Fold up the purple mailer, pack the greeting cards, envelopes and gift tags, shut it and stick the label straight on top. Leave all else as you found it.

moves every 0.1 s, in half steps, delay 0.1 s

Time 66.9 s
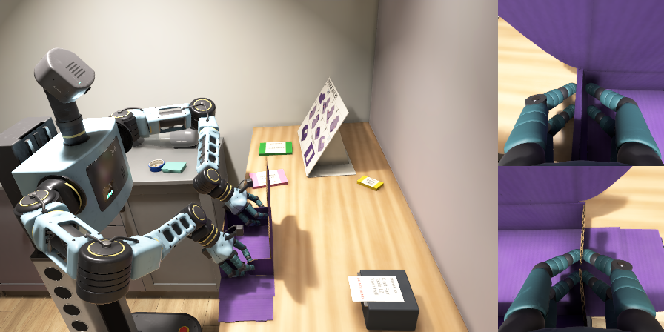C530 R480693440558581498497500400000t519495629i519507630m481506630r481494630e423621374 L491691494568573503501503400011t519514630i519487630m481487630r481517629e444625564

L496510500501500540500
L496506498500500526500
hold
hold
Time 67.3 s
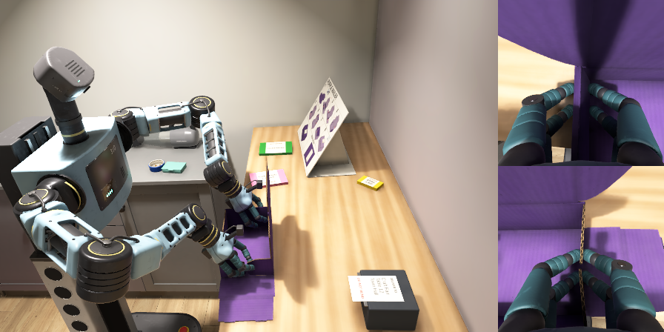C530 R480693440558581498497500400000t519495629i519507630m481506630r481494630e423620374 L490693494550587503500504400016t519517630i519484631m481484630r481520629e445624563

Lt500498502i500504501m500503501r500504502
hold
Lt500503501m500504501
Li500499500m500505500
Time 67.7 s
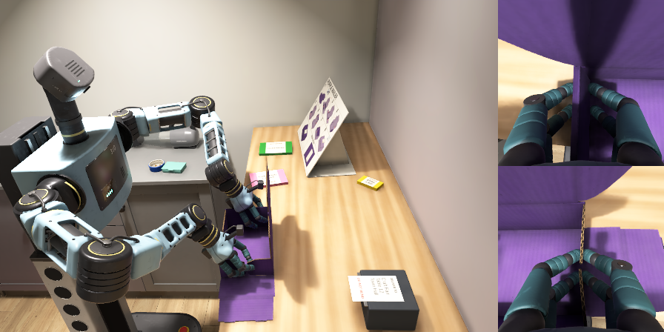C530 R480693440558581498497500400000t519495629i519507630m481506630r481494630e423620374 L490693494548588503500504400014t519516631i519486631m481485631r481522630e445624563

Lt500489496i500515493m500514494r500486496
Lt500477490i500529484m500527485r500470488
Lt500470484i500538474m500536474r500461478
Lt500475486i500534476m500534476r500470483
